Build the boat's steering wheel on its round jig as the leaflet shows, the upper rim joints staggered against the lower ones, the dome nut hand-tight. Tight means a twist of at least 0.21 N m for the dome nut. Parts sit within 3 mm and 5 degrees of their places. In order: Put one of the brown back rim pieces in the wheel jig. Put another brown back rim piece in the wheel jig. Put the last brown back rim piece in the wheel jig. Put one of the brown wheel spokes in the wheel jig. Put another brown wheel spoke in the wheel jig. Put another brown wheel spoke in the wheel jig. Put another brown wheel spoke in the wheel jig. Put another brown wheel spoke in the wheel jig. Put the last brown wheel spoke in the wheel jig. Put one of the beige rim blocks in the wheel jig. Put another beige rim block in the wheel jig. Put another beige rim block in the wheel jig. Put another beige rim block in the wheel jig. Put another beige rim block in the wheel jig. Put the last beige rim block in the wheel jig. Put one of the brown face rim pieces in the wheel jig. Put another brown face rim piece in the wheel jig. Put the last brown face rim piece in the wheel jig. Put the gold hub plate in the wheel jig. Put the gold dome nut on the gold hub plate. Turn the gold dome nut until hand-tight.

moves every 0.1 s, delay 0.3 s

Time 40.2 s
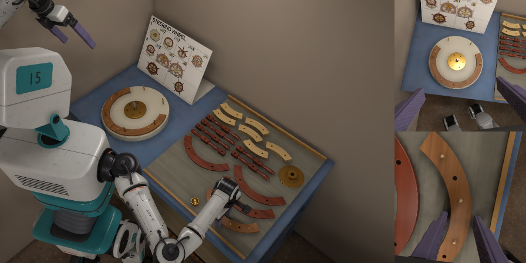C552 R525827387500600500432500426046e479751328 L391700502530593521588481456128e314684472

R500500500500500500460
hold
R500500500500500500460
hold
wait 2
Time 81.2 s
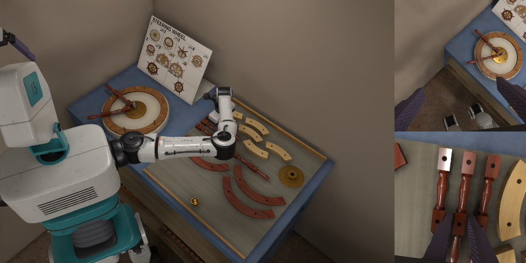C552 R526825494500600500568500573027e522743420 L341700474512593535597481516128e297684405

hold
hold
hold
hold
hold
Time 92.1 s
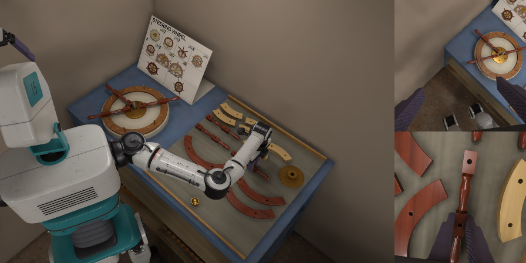C552 R560826448500600501568500573019e515752387 L341700474512593535597481516128e297684404

hold
R500495500
R499487501
R497476503500501500500
R493467507499502500500e501489501
R486460515499503500500e502489504
R478459522500505500500
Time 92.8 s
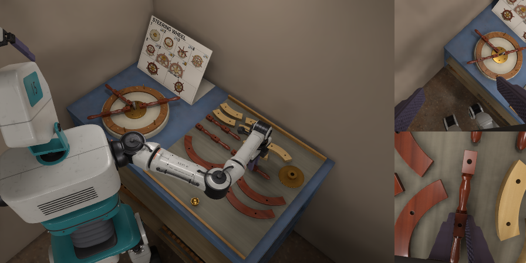C552 R560822448500600501568499573019e515749387 L341700474512593535597481516128e297684404

R468466530500507501500
R460476536500508501500e507495519
R453487538500509501500
R449495538500510501500
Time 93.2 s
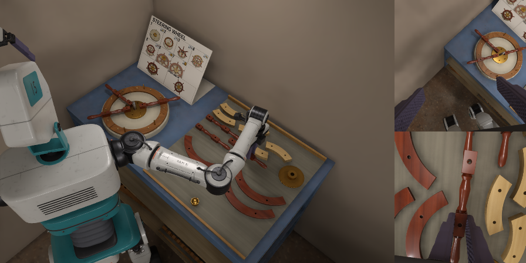C552 R552805456501600501573499569019e517744390 L341700474512593535597481516128e296684404

R445499535500511501500e506500524
R443500533500511500500e506502526
R442500530501512500500e505500529
R440500528501512501500e504499532
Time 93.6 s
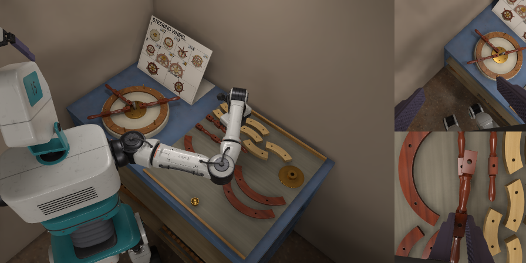C552 R531800472500600500582500558019e520743400 L341700474512593535597481516128e296684404

R439500524500512502500e503499535
R438500521500512501500e501499539
R437500519501512501500e498499540
R437500517501513501500e496499545
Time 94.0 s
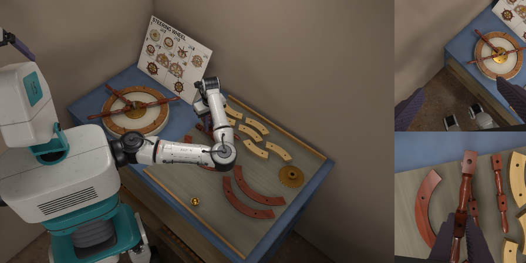C552 R505800485501600500590499543019e522743415 L341700474512593535597481516128e296684404

R436500513500513501500e492500549
R435500511500513501500
R435500508500514501500
R435500506500514501500
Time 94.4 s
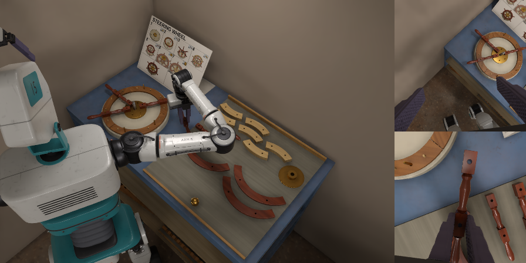C552 R478800493501600500597499525019e520743435 L341700474512593535597481516128e296684404

R435500502501514500500
R435500500501514500500
R439500497500514501500
R444500495500513501500
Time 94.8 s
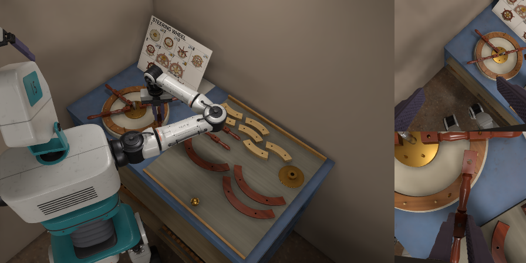C552 R449800496501600500600499505019e510742459 L341700474512593535597481516128e296684404

R454503494500510501500e468498530 Le500501500
R465506494500508501500
R478511496500506501500
R489516497
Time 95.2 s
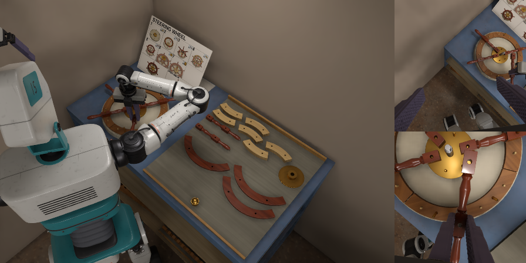C552 R423800494501600500599499485019e493743477 L341700474512593535597481516128e296684404

R495515499500501501500
R499510500
hold
hold
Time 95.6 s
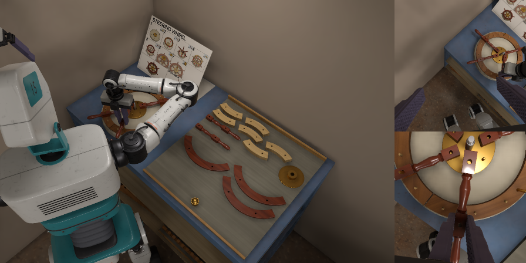C552 R414806493500600500598500479019e488744481 L341700474512593535597481516128e296684404

R500500500
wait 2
R500502500
R500505500
R500506500
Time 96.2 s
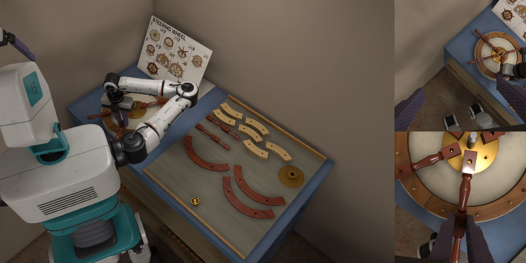C552 R414807493500600500598500478019e489745481 L341700474512593535597481516128e296684404

R500506500
R500506500
R500505500
R500505500
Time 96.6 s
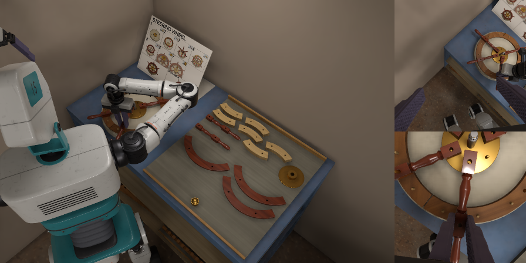C552 R414810493500600500598500478019e489746481 L341700474512593535597481516128e296684404

R500506500
R500506500
R500506500
R500505500
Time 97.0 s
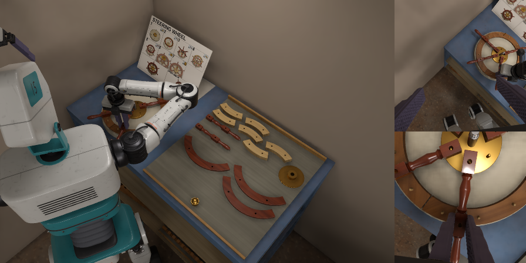C552 R414812493500600500598500478019e489746481 L341700474512593535597481516128e296684404

R500505501501500500500
R500505501
R500506500
R500506500
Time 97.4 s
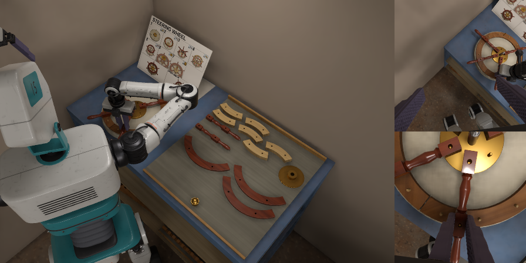C552 R414815493500600501598500478019e489747481 L341700474512593535597481516128e296684404

R500505500
R500503500
hold
hold
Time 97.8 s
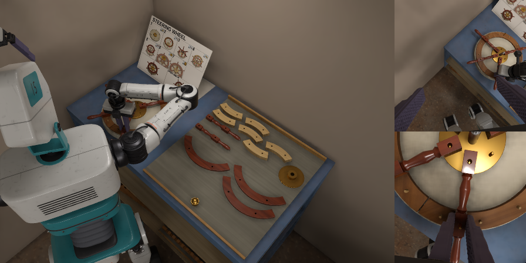C552 R414817493500600501598500478019e489748481 L341700474512593535597481516128e296684404

R500500500500500500514
R500500500500500500509
hold
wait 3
R500499500
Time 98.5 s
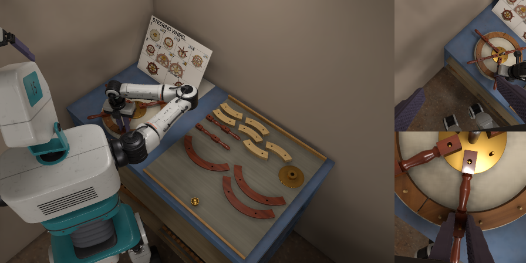C552 R414817493500600501598500478029e489748481 L341700474512593535597481516128e296684404

R500495500
R501488500
R504477501500499500500
R508468502500498500500
R518469504500495500500
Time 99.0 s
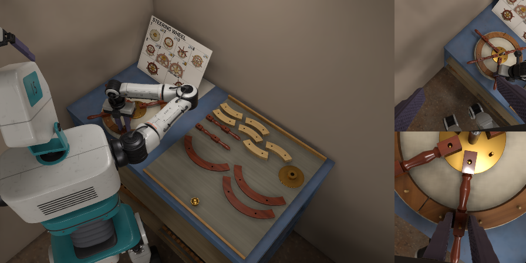C552 R414815493500600501598500478028e489748481 L341700474512593535597481516128e296684404

R529475507499491499500
R542485510499488499500
R552494512500486500500
R560499512500484500500
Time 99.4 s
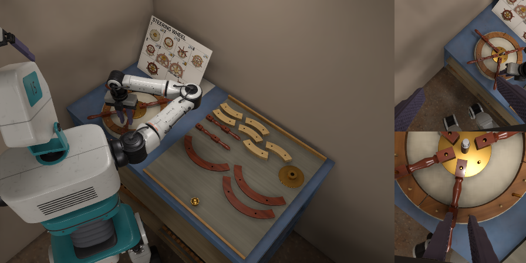C552 R422802495500600501599500486028e495744476 L341700474513593535597481516128e296684404

R564500511500483500500
R565500510500483499500
R566500509500483499500
R566500507500483499500
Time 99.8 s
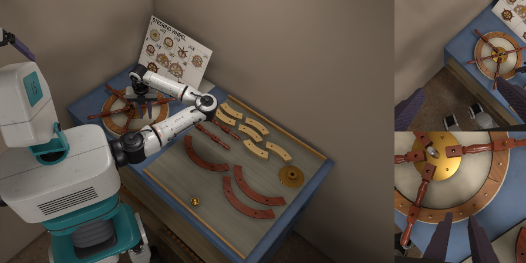C552 R448801500499600501600501509028e510743458 L341700474513593535597481516128e296684404

R566500506500483499500e514500465
R566500504500483499500e511502469
R566501502500483499500e508502472
R566502500500483499500e506501476
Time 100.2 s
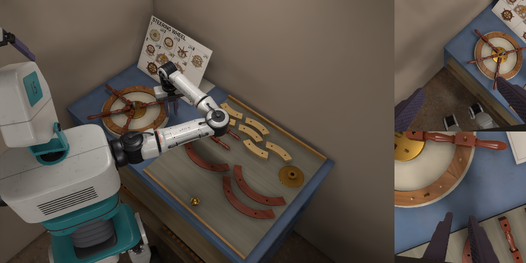C552 R477801503500600500594500534028e518742440 L341700474513593535597481516128e296684404

R566504499500484499500
R563510498500484499500
R559516497500485499500
R550521496501487499500
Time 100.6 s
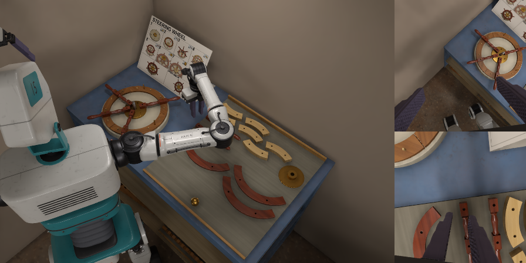C552 R506801503499600500583501556028e521742430 L341700474512593535597481516128e296684404

R539522497501490499500
R526517498500493499500e501504499
R515511499500496499500
R507505500
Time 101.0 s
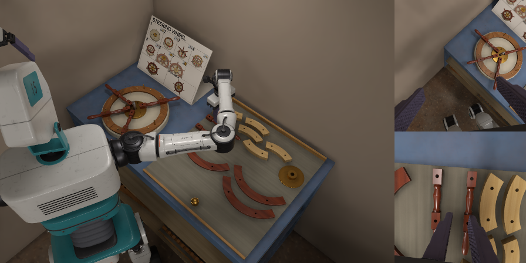C552 R528810501499600500571500571028e521741426 L341700474512593535597481516128e296684404

hold
hold
hold
R500503500500499500500
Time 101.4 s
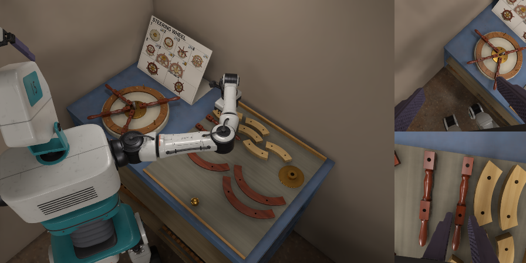C552 R532813501500600500568500573028e521743426 L341700474512593535597481516128e296684404

R500508500
R499514500
R499519501
R500522501
R500521500
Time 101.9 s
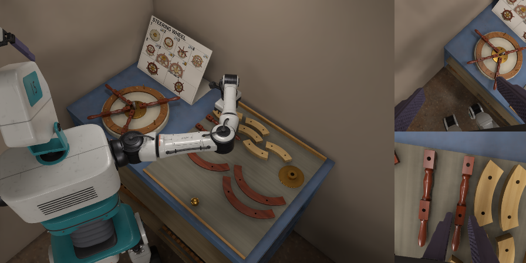C552 R532815501500600500567500574028e521743427 L341700474512593535597481516128e296684404

R500515500
R500509500
R500504500
R500501500
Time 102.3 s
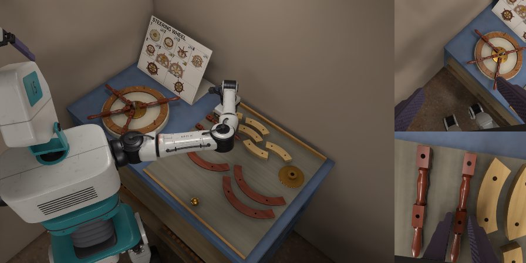C552 R532824501500600500567500574028e521743428 L341700474512593535597481516128e296684404

hold
R500500500500500500472
hold
hold
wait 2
